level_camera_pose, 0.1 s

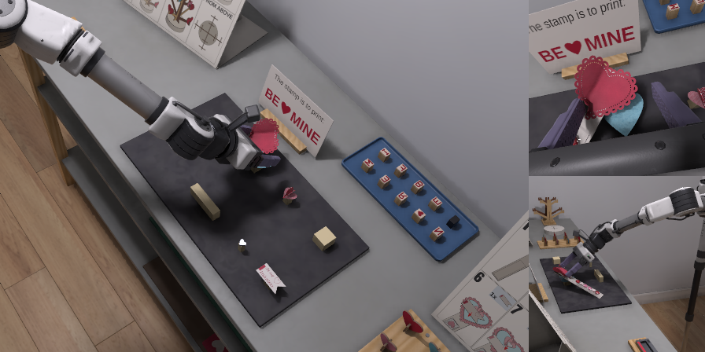R 77 961 738, 59 66 46, 62 -1 -79, 85. Base. Camera 1040, 7 82 57, 100 -9 0
R519740435559566546562499421085 B500500500

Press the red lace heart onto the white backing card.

R519740435559567546562499422085
